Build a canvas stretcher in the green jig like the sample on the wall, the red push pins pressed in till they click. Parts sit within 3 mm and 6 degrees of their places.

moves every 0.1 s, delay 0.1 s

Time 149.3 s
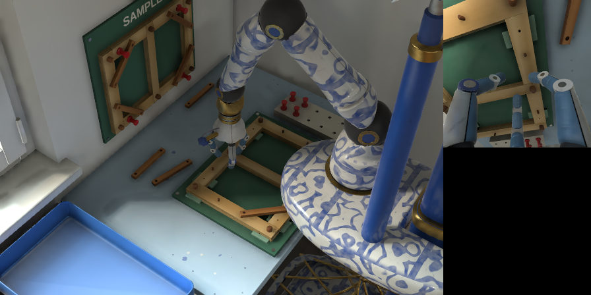C546 R504821554500600500486500599045t500469647i527515647m474516647e530685525

hold
hold
hold
R488496500500496500500t500502500i498499500m501499500
R474492499500492500500t500503499i497498499m503498499
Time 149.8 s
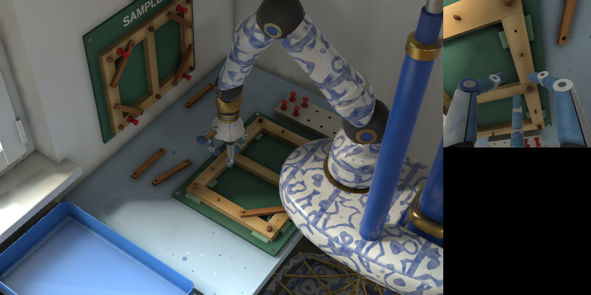C546 R503821555500600500486500599045t500469647i527515647m474516647e529685526

R460494498500487500500t500511496i486492495m513492495
R451498497500482500500t500503500i497498500m503498500
R445501497500478500500t500508497i489494496m510494496
R445503498500477500500t500497502i504502502m496502502
R451510498500480501500
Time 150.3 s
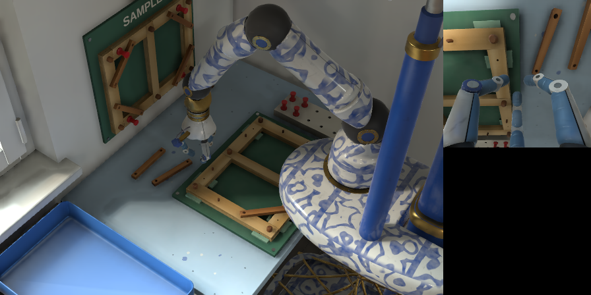C546 R478819554501600500454500589026t500478645i517510644m482510644e519695523

R462517498500485501500
R476522498500489501500m497502502
R489522500500493501500
R497513500
R500504500500499501500
